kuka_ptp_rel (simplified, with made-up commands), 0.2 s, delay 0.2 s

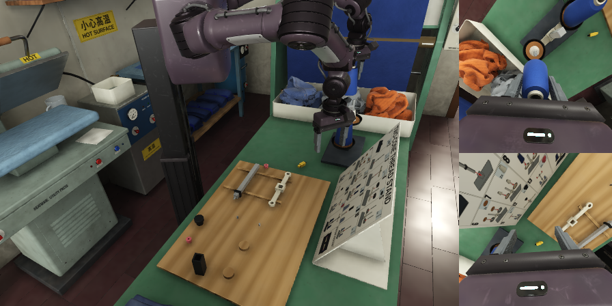R joints 103 35 -127 104 -59 2 45, 460 -179 202, 1 -1 -100, -94 -34 -1, 80. L joints 105 19 -124 67 -68 24 -112, 606 172 288, 0 0 -100, -94 -34 0, 52. Torso joints 909. Base. Camera 235 -997 756, -11 82 -57, 99 7 -9

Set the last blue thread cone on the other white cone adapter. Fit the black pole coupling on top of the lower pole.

R: PTP_REL {A1 -1.33, A2 1.84, A3 1.41, A4 1.00, A5 -1.07, A6 -1.40, A7 -0.72}
L: PTP_REL {A1 -0.20, A2 -0.13, A3 -0.06, A4 -0.23, A5 0.11, A6 -0.01, A7 -0.04}
L: GRIP(42.8)
SET_torso({t1 1.5})
